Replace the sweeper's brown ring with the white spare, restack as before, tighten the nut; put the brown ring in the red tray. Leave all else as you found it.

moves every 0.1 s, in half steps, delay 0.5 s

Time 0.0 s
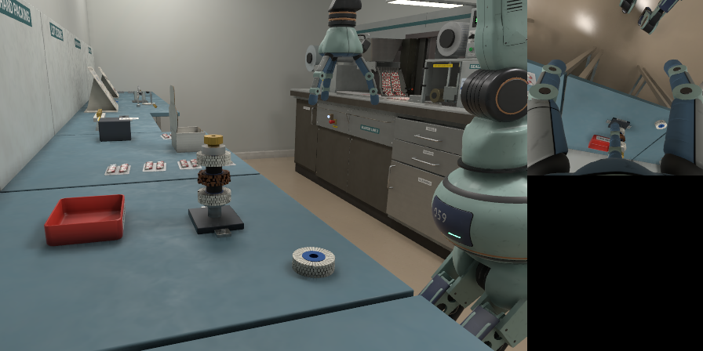C515 R542514479500600500520500402142t500418647i571541647m429541647e622419482

hold
B504501500
B516503500
B531507500
B544510500
B553512500
B557512501
B554512501
B547510500
B536508500
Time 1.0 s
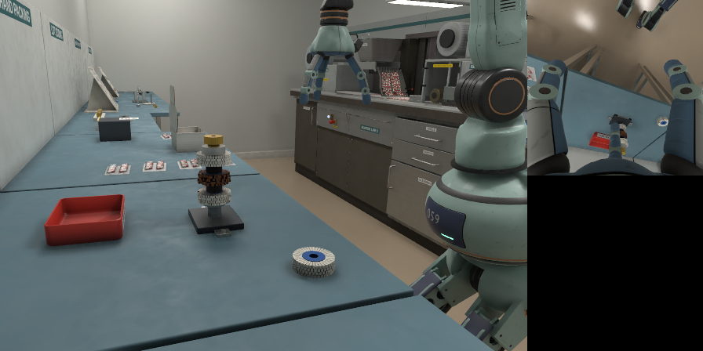C515 R534514476499600500520500402142t500418647i571541647m429541647e616419480

B521505500
hold
hold
hold
hold
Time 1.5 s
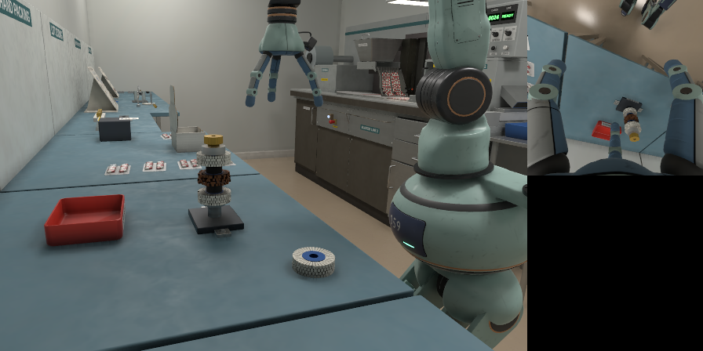C515 R507514464500600500520500402142t500418647i571541647m429541647e589419468

hold
hold
hold
hold
hold
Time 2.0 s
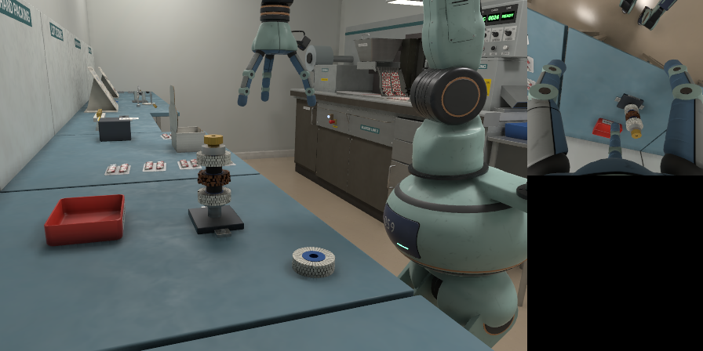C515 R505514463499600500520500402142t500418647i571541647m429541647e584419466

R496500494500524500500t500509500i492495500m508495500
R493500486500550500500t500512500i490494500m510494500
R488502477500574500500t500511500i490495500m510495500
R484502471500592500500t500508499i491495499m509495499
R480502465500600500500t500506500i491495500m509495500
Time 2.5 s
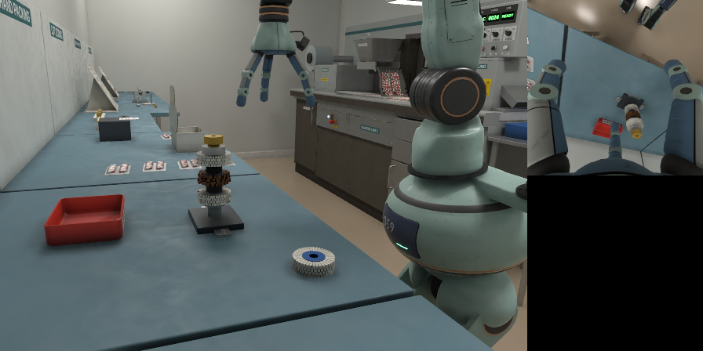C515 R504514463500600500520500402142t500418647i571541647m429541647e584419466

R478502460500602500500t500505500i491494500m509494500
R474502454500600500500t500506500i490494500m510494500
R470502448500602500500t500507500i490494500m510494500
R471502446499602502500t500508500i490495500m510495500
R471504446499602502500t500508500i490494500m510494500
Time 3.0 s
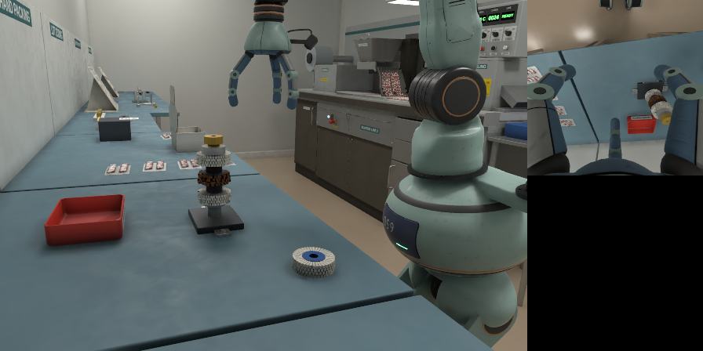C515 R501514457500600500460500409117t500432647i557533647m443533647e582419466

R471504446499602502500t500508500i490494500m510494500
R469504445498602499500t500508500i491495500m509495500
R470504448497602501500t500509500i495497500m505498500
R472504449499604502500t500511500i496498500m504498500
R475504452500604500500t500508500i499499500m501499500
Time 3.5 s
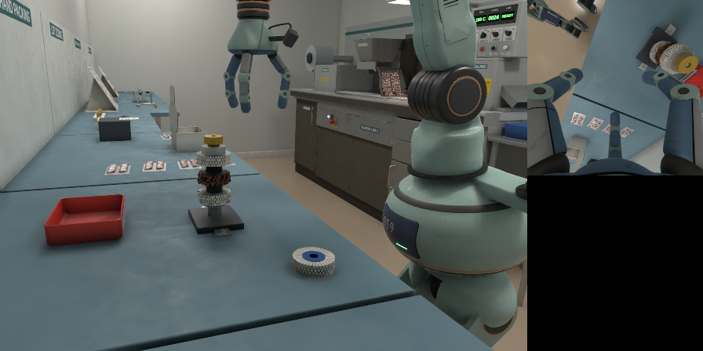C515 R494515444500600501402500479089t500442647i544525647m456525647e573421463

R475504457500602500500t500510498i484491495m516491495
R478506460499602502500t500504500i499500500m501499500
R482506466499602502500t500513497i486492495m514492495
R485506470499602502500t500500501i507504502m493504502
R485506474500602500500
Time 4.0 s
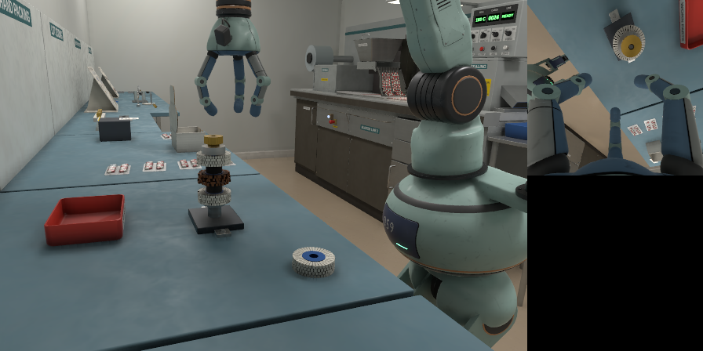C515 R486515430500600500426500568065t500456647i534520647m466520647e563425458

R489506480500602500500
R490506483500600500500
R494506489499582502500
R497508492500562500500
R499504497500534500500
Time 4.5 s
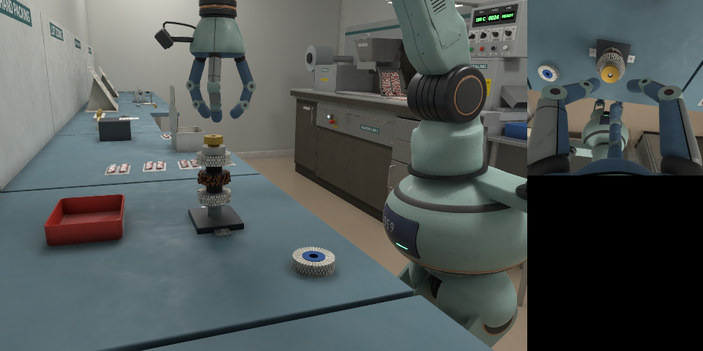C515 R480517421500600500512500599046t500466646i526515645m474515645e556429454

hold
hold
hold
hold
R500510500t500505500i495497500m504497500
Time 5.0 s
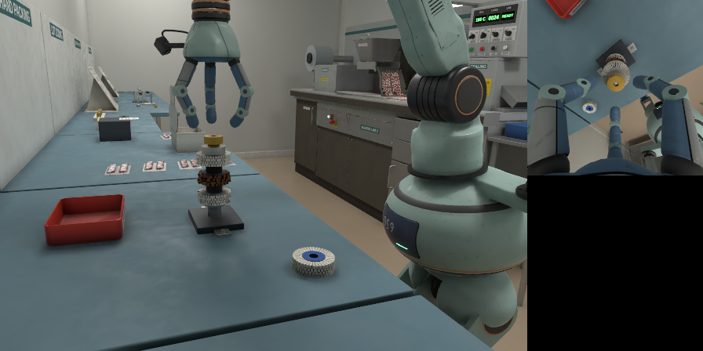C515 R478519417500600500577500564059t500462647i533519647m467519647e553431451

R499520502
R499524502t500505500m505497500
R501524503t500505500i495497500m505498500
R502522501t500505500i496497500m505498500
R500516500t500505500i495497500m505498500
R500512500t500505500i495497500m504497500
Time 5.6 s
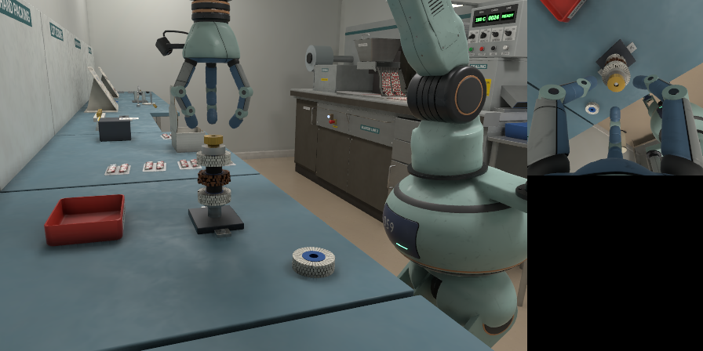C515 R478519417500600500578500563058t500463647i532519647m468519647e553431451

R499508502t500505500i495497500m504497500
Rt500505500i495497500m504497500
R500502500t500505500i495497500m505497500
Rt500505500i495497500m505497500
Rt500505500i499500500m505497500
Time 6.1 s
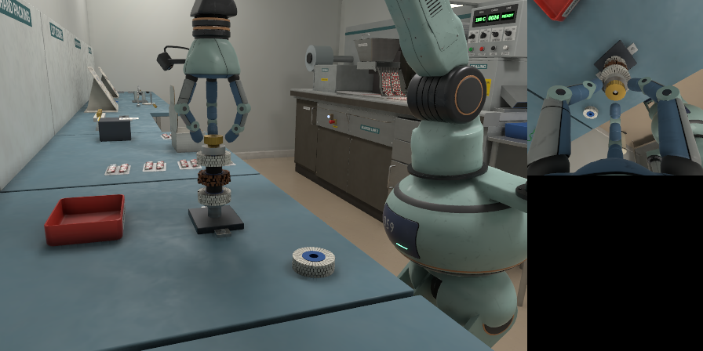C515 R478525417500600500578500563041t500471647i525514647m475515647e552432451

Rt500504498i494497497m505497497
R500500500500498500500t500511494i485491491m514492492
R500500500500484500500t500514493i481489489m518490490
R500500500500466500500t500513494m517490491
R500498500500434500500i483489491
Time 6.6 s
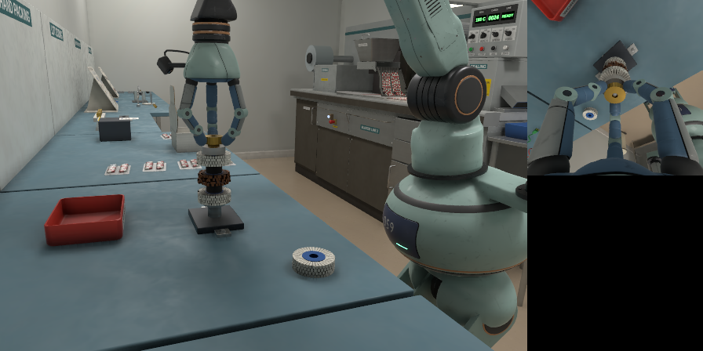C515 R478526418500600500578500563028t500478647i519511647m481511647e551432451

R501498498500406500500i484489491
R501498498500394500500m517491491
R500498500500392500500t500515493i482487489m519490489
R500498500500392500500t500517492i480486488m521489488
R500498500500390500500t500518491i478485486m523487486
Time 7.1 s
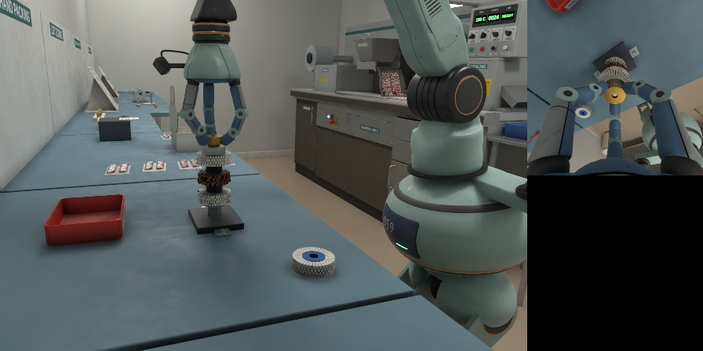C515 R478527418500600500565500576025t500480646i517511646m482510646e551432451

R500498500500390500500
R502498501500394500500
R502498501500392500500i478485486
R500498500501392498500
R500498500501392498500
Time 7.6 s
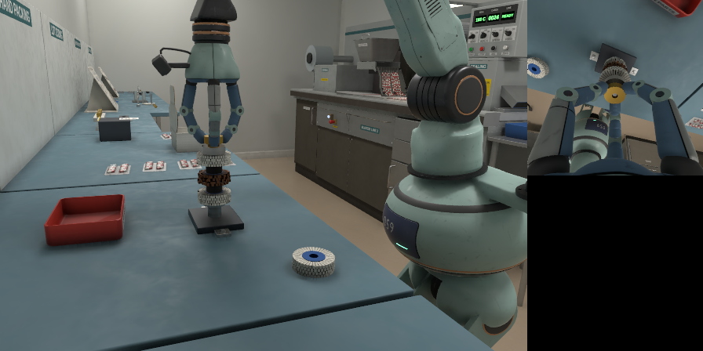C515 R478526418500600500472500596024t500480646i517511646m482510646e551432451

R502498501498392499500
R502498501498392499500
R502498501500392500500
R500498500500392500500t500518491i479484486
R500498500500390500500
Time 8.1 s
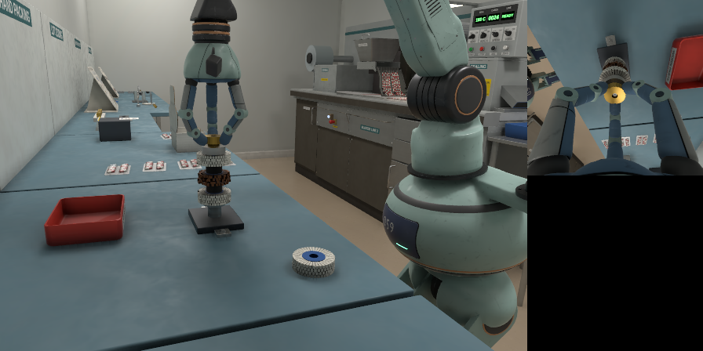C515 R478526417500600501404500527024t500480646i517510646m482510646e551432451

R500498500500390500500
R502498501500392500500
R500498500500390500500
R500498500500390500500
R500498500500390500500
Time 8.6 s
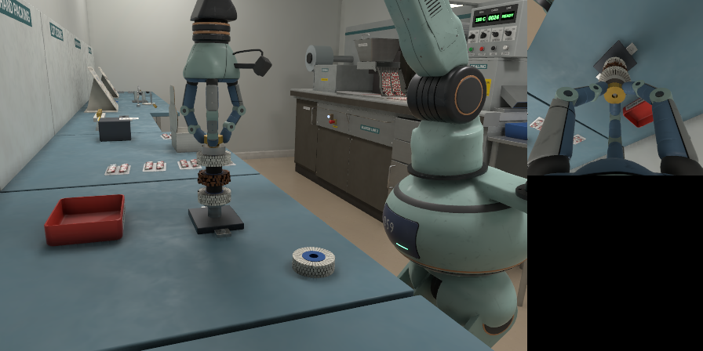C515 R478526417500600500426500433024t500480646i517510646m482510646e551432451

R500498500500392500500
R500498500500392500500
R500498500500392500500
R500498500500392500500
R500498500500392500500
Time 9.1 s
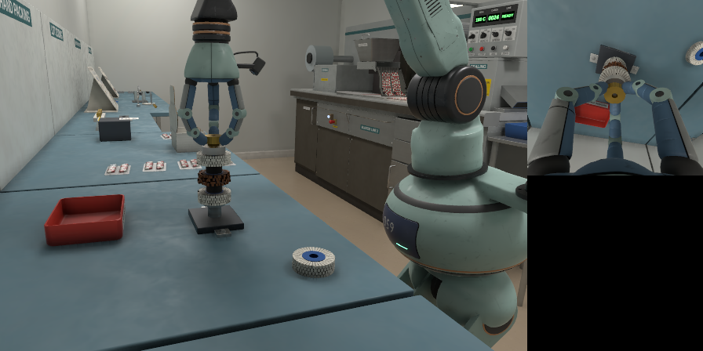C515 R478526417500600500519500402024t500480646i517510646m482510646e551432451

R500498500500392500500
R500498500500398500500
R500498500500434500500
hold
R500498500500496500500
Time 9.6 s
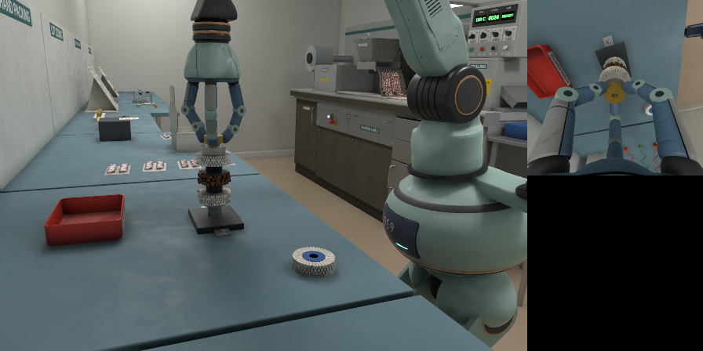C515 R478526418500600500593500463024t500480646i517510646m483510646e551432451

hold
Ri479483486
hold
hold
hold
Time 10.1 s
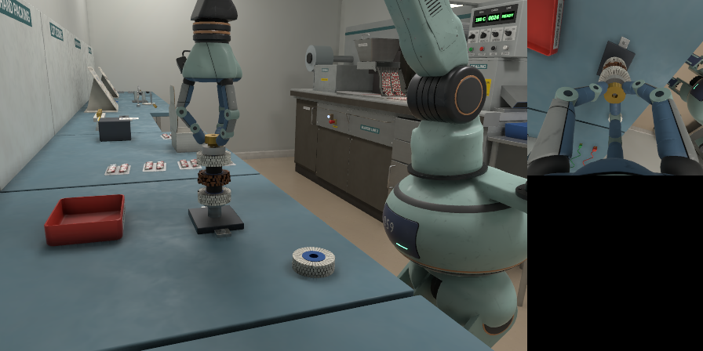C515 R478526418500600500598500521024t500480646i517510646m483510646e552432451

R500496500
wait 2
R500496500500502500500t500510496i489491494m512493494
R500498500500506500500t500499500i499500500m500499500
R500498500500522500500t500498500i502501500m498501500
R500498500500544500500t500496500i503502500m496502500
R498498499500574500500t500495500i505503500m495502500
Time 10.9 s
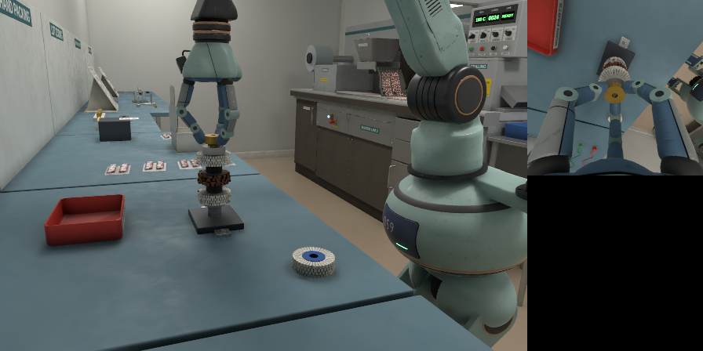C515 R478526418500600500598500521024t500480646i518510646m483510646e552432451

R500500500500598500500t500495500m495502500
R500502500500610500500t500497500m497501500
R500500500500612500500i501501500
R500500500500610500500
R500500500500612500500
